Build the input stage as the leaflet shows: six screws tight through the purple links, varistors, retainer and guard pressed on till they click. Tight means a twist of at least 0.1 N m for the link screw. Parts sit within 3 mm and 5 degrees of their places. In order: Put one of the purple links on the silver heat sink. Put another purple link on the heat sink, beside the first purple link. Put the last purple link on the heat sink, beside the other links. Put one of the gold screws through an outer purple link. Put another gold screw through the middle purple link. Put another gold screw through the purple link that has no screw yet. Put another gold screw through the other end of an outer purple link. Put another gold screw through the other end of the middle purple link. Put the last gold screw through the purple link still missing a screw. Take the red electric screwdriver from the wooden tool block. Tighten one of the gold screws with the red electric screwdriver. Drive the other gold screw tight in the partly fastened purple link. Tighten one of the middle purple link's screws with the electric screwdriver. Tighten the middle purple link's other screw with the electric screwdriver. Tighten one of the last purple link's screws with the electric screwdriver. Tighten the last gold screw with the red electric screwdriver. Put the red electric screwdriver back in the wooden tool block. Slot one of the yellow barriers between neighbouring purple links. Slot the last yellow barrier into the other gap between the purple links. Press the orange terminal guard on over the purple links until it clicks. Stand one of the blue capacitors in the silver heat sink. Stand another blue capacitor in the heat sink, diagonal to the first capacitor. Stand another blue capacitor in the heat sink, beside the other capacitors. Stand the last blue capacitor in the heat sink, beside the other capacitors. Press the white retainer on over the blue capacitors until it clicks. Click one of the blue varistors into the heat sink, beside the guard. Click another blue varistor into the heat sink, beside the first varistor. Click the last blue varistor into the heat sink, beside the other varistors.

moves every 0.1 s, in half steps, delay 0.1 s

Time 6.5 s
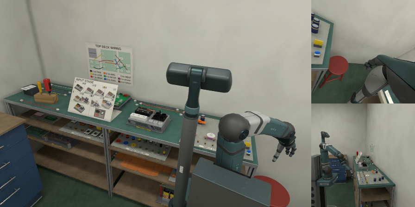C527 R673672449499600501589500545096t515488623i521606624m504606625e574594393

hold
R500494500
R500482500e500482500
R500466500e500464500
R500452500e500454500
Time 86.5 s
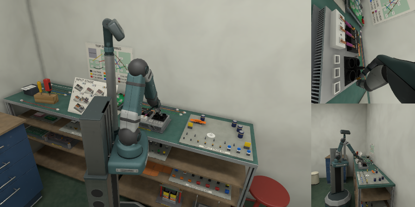C527 R514688579547586518474493596000t515536624i516558626m507543571e484574488

R396500568502474500500
R392500566500474502500
R395502564500476502500
R404506560502480502500
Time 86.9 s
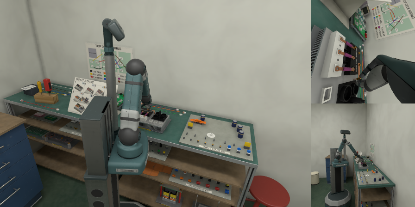C527 R495688592543586526458494591000t515536624i516558626m507543571e480577495

R419514552502484502500
R447522533502490500500
R475528514500494500500
R492522501
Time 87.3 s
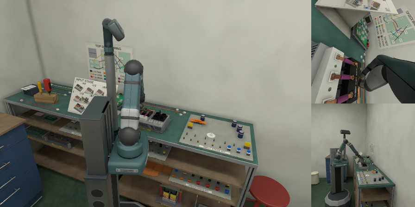C527 R484692599541586530451493587000t515536624i516558626m507543571e477580502

hold
hold
hold
hold
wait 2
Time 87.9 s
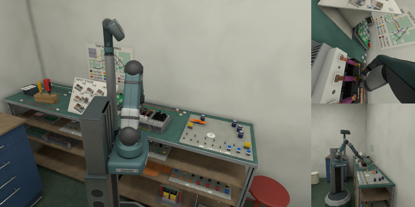C527 R483693599541586530451493587000t515536624i516558626m507543571e477581503

R500500502
R502502502
hold
R500504500
R500504500
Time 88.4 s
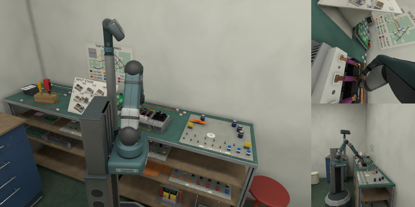C527 R484693600541586530451493587000t515536624i516558626m507543571e477581503

R500506500
hold
hold
hold
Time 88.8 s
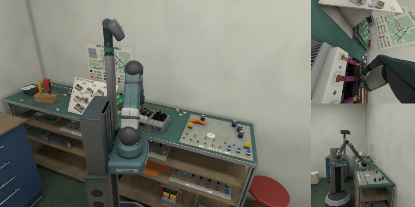C527 R484694600541586530451493587000t515536624i516559626m507543571e477581504

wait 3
Rt500501500i500498500
Rt500499500i500499500
Rt500498500i500502500
Rt500496500i500504500
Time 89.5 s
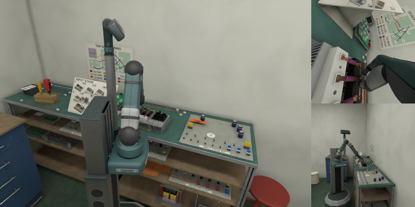C527 R484694600541586530451493587001t515535624i516559626m507543571e477581504

Rt500496500i499505500
Rm500500501
Rm500500502
Ri500500499m500500502
Rm500500502
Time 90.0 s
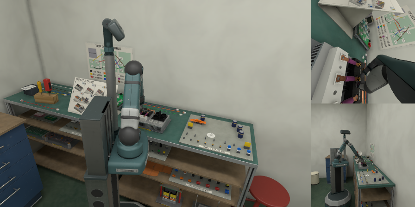C527 R484694600541586530451493587006t515531624i515563625m507543573e477581504

Rt500499500
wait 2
R509480496500502500500
R523462488500506500500
R552464469500512500500
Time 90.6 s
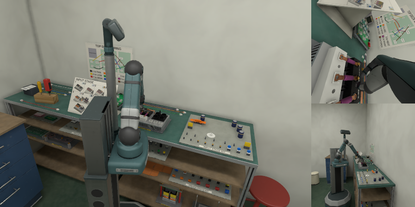C527 R485691599541586529452493588007t515530624i515563625m507543574e478580501

R578482451500518500500
R594490442500522500500
R595492436500522500500
R596490430500524500500
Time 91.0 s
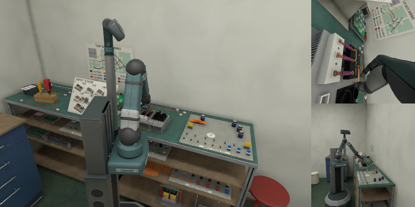C527 R502687588544586524465493593007t515530624i515563625m507543574e481576492

R596492428500524500500
R598494431498526500500
R600498431498526498500
R602500431498526498500
